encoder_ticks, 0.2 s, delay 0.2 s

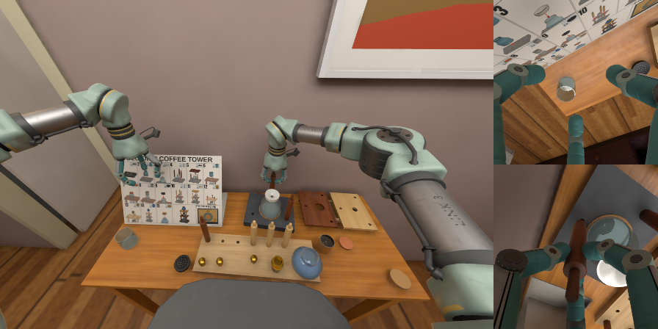R joints 96 14 -106 68 -112 91 33, 622 -85 166, 11 -3 -99, -99 11 -11, 16, tips 0 -15 145, 14 8 145, -15 8 145. L joints 109 55 -104 90 -116 112 -93, 517 371 269, 0 0 -100, 1 -100 0, 69, tips 0 42 146, 37 -22 146, -37 -21 147. Torso joints 358. Base. Camera 113 5 645, 78 3 -62, 4 -100 0
3142,2207,838,2821,776,3081,2422,16,0,-15,145,14,8,145,-15,8,145,3289,2674,869,3068,728,3325,994,69,0,42,146,37,-22,146,-37,-21,147,358,0,0,2048

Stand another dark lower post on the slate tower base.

3128,2210,842,2805,785,3076,2411,1,0,4,135,-10,-6,129,10,-5,129,3289,2674,869,3068,728,3325,994,69,0,43,146,37,-21,146,-37,-21,147,358,0,0,2048
